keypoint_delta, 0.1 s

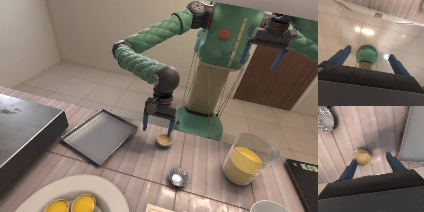R 46 477 458, -4 98 -17, -97 0 23, 85. L 409 235 617, 0 100 0, -97 0 23, 110. Camera 540, 7 62 79, 99 -11 0

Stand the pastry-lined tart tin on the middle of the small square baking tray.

R523501499501500500501500500 L501500500499500500499500500
